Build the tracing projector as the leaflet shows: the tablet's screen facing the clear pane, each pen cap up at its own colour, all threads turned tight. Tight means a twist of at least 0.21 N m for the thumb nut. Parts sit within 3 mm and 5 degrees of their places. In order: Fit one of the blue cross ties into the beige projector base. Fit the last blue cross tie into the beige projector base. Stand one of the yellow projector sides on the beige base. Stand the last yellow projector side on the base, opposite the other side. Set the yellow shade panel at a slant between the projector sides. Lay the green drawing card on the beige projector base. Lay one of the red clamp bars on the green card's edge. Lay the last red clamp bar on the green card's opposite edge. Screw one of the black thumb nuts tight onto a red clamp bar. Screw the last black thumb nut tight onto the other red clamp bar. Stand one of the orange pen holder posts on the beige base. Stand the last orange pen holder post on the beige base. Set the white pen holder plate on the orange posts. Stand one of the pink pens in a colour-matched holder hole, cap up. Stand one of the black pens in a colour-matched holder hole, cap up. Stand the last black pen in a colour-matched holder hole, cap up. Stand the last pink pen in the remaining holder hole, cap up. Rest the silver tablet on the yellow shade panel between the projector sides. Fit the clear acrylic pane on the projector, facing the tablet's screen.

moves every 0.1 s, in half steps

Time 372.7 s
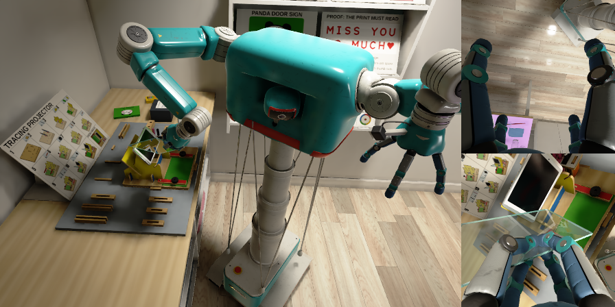C540 R451653450445571543572567481001t500493622i507500623m500508622r493500623e433572461 L593600357501600501422500562126t500573623i573500623m500427623r427500623e662561372

R523520559550452470500i465498468m501469473r533498471
R521522563550452468500i465498468m501469473r533498471
R518524565548454468500i465498468m501469473r533498471
R514524566548456468500i465498468m501469473r533498471
R507522559542462473500i465498467m501469473r533498471
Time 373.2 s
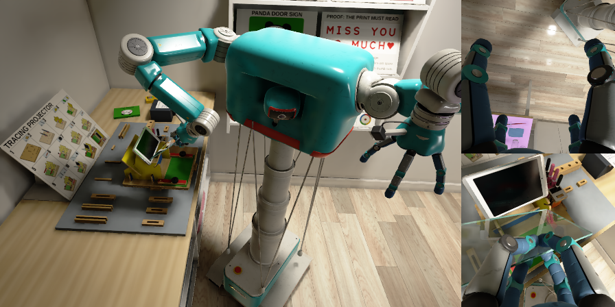C540 R456660467445566550583537541001t500493622i507500623m500508622r493500623e432580460 L593600357501600501422500562126t500573623i573500623m500427623r427500623e662561372

R502518547531470478500i465498467m501469473r533498471
R501508526518484488500i465498467m501469473r533498471
Ri465498467m501469473r533498471
Ri465498467m501469473r533498471
Ri465498467m501469473r533498471
Ri465498467m501469473r533498471
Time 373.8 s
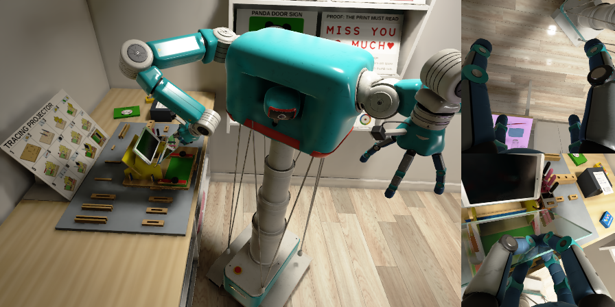C540 R456662473445564553579521557001t500493622i507500623m500508622r493500623e432583461 L593600357501600501422500562126t500573623i573500623m500427623r427500623e662561372

Ri465498467m501469473r533498471
R498500500500500498500i465498467m501469473r533498471
R494502499502500496500i465498467m501469473r533498471
R492502499503500494500i465498467m501469473r533498471
R492504501503500494500i465498467m501469473r533498472
R492504501i465498467m501469473r533498472
